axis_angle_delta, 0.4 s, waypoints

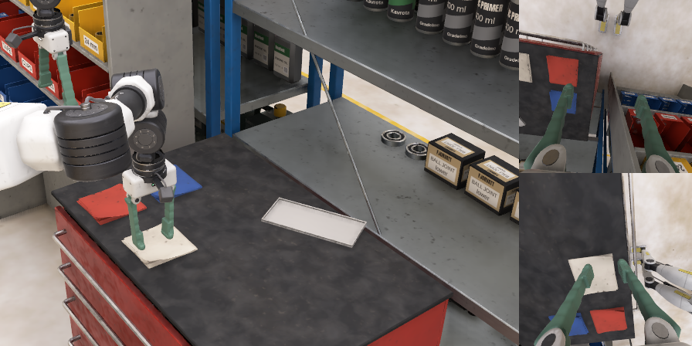R 431 -427 74, 0 0 -100, -100 1 0, 50. L 434 -2 227, 0 0 -100, 0 100 0, 124. Camera -195 -1588 1043, 52 67 -53, 80 -60 2

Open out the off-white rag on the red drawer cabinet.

right position: -0.8 0.2 -5.2; rotation: 0.00 0.10 -0.99 0.8
left position: 0.0 0.0 0.0
